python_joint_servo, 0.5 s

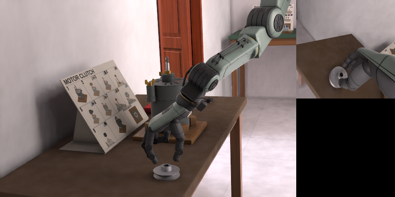R joints -82 34 41 -33 -53 62, 255 655 61, 0 -1 -100, 83 56 -1, 43, tips 19 25 149, 30 87 150, 8 88 150, -13 48 80. Torso joints 758. Camera -480 1599 539, 62 -75 -24, -78 -63 -7
arm.servo_j([-1.423, 0.590, 0.720, -0.579, -0.930, 1.085])
arm.gripper.move(0.043)
arm.move_thumb(0.019, 0.025, 0.149)
arm.move_index(0.030, 0.087, 0.150)
arm.move_middle(0.008, 0.088, 0.150)
arm.move_ring(-0.013, 0.048, 0.080)
torso.move(0.758)

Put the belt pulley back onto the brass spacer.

arm.servo_j([-1.422, 0.654, 0.523, -0.644, -0.820, 1.185])
arm.move_thumb(0.020, 0.025, 0.149)
